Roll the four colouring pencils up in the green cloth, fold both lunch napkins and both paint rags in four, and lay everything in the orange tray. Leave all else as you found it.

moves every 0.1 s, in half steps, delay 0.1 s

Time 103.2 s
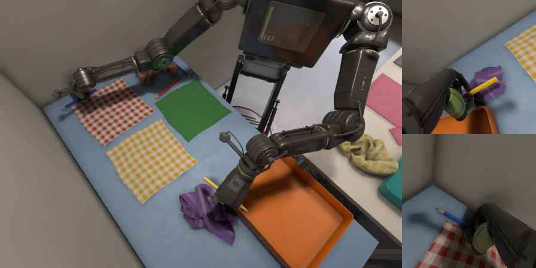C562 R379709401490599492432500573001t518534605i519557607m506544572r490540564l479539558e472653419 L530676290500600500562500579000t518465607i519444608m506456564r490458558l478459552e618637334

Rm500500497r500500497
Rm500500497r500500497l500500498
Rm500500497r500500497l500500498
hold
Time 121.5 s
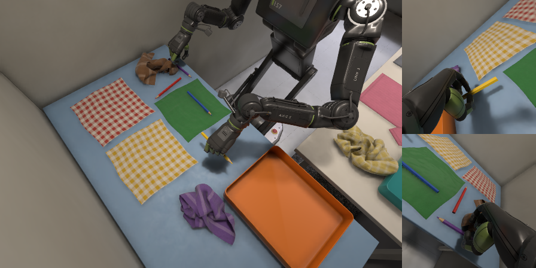C562 R489695451500600500430500429012t517528606i517566608m507544574r490540566l478539559e554678515 L526686335500600500576500565000t518465607i519444608m506456564r490458558l478459552e621643347

R504504499 L488504549
R504504499 L484504560
R504504499 L482506564
R505504496 L484506565
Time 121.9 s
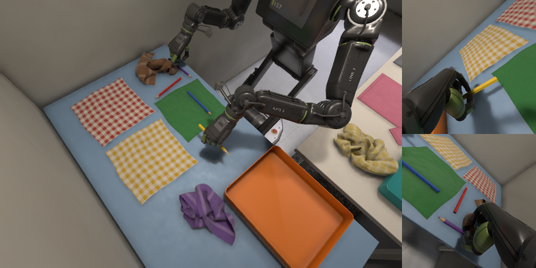C562 R489696451500600500430500429012t517528606i517566608m507544574r490540566l478539559e555678515 L522687346500600500576500565000t518465607i519444608m506456564r490458558l478459552e618646350

R505506496 L485506564
R504504499500498500500 L485506564
R504504499 L485506564
R503504497 L484506565e469510523
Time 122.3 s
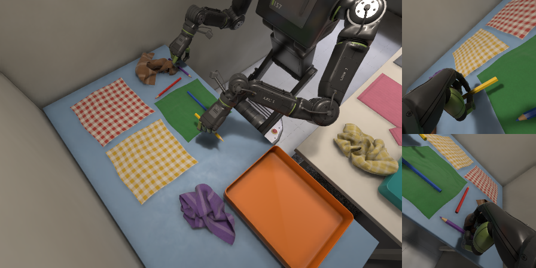C562 R490697450500600500430500428012t517528606i517566608m507544574r490540566l478539559e555679515 L519689360500600500576500565000t518465607i519444608m506456564r490458558l478459552e612650355

R505504496 L482506564e468510524
R506504498 L484506562500498500500e469512528
R504504499 L485508564e470514530
R504504499 L485508564e468512531
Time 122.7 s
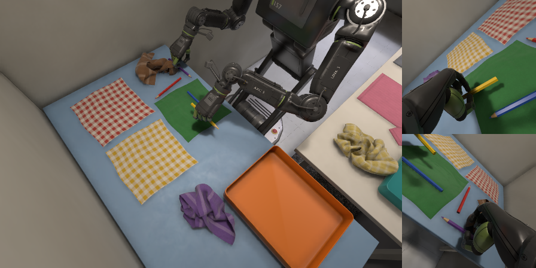C562 R490699449500600500430500428012t517528606i517566608m507544574r490540566l478539559e556679515 L515691374500600500576500565000t518465607i519444608m506456564r490458558l478459552e606653360

R504504499 L485506564
R503504497498498501500 L485506564
R505506496 L485506561
R506506498 L486506558
